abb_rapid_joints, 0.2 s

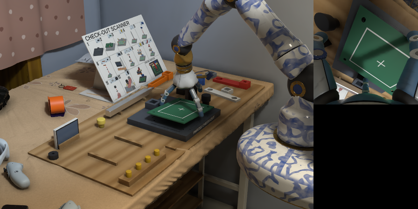R joints 15 44 -1 94 -16 40 -91, 539 -189 66, -1 -20 -98, 5 98 -20, 142, tips 0 -95 139, 86 49 136, -86 49 136. Torso joints 503. Base. Camera -241 1282 829, 48 -77 -42, -85 -53 -1
MoveAbsJ [15.3,44.0,-1.2,94.5,-16.0,40.1,-91.3], vmax, fine, tool0;
g_MoveTo 142.1;
Set_thumb [0.0,-94.7,138.6];
Set_index [86.1,49.2,136.3];
Set_middle [-85.8,49.2,136.3];
Set_torso [503.2];
Set_base [0.0,0.0,0.0];

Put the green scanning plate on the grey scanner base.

MoveAbsJ [15.3,44.3,-1.2,94.5,-16.1,39.6,-91.1], vmax, fine, tool0;
Set_thumb [0.0,-94.6,138.6];
Set_index [75.1,47.2,142.3];
Set_middle [-74.8,47.2,142.3];
